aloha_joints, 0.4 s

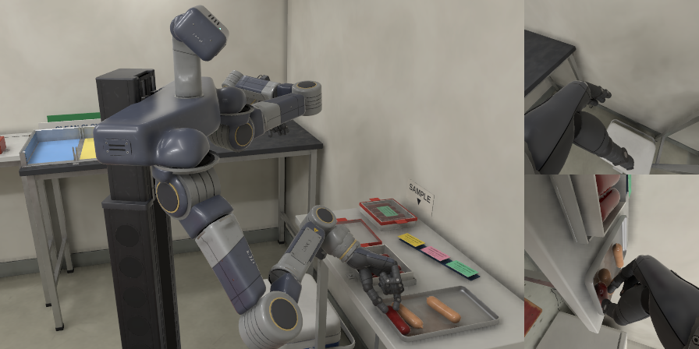R joints 31 48 -92 106 -10 -97 22, 500 -138 34, 32 -68 -66, 91 42 0, 3, tips 16 35 123, 16 61 124, 7 44 71, -10 40 63, -21 40 57. L joints 53 99 86 92 -61 -110 -57, 165 626 201, 45 -30 -84, -37 -92 13, 96, tips 15 12 123, 21 -106 124, 4 -106 125, -13 -107 122, -28 -104 102. Torso joints 521. Base. Camera 360 -1078 694, -14 92 -36, 99 14 -1
[0.924, 1.735, 1.508, 1.613, -1.061, -1.928, -0.993, 1.00, 0.015, 0.012, 0.123, 0.021, -0.106, 0.124, 0.004, -0.106, 0.125, -0.013, -0.107, 0.122, -0.028, -0.104, 0.102, 0.538, 0.833, -1.606, 1.857, -0.179, -1.695, 0.379, 0.03, 0.016, 0.035, 0.123, 0.016, 0.061, 0.124, 0.007, 0.044, 0.071, -0.010, 0.040, 0.063, -0.021, 0.040, 0.057, 0.521, 0.000, 0.000, 0.000]

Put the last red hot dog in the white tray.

[0.923, 1.735, 1.508, 1.613, -1.061, -1.927, -0.993, 1.00, 0.015, 0.012, 0.123, 0.021, -0.106, 0.124, 0.004, -0.106, 0.125, -0.013, -0.107, 0.122, -0.028, -0.104, 0.102, 0.505, 0.854, -1.588, 1.810, -0.155, -1.674, 0.391, 0.14, 0.014, 0.026, 0.124, 0.015, 0.067, 0.125, 0.006, 0.043, 0.073, -0.010, 0.040, 0.065, -0.021, 0.040, 0.058, 0.521, 0.000, 0.000, 0.000]
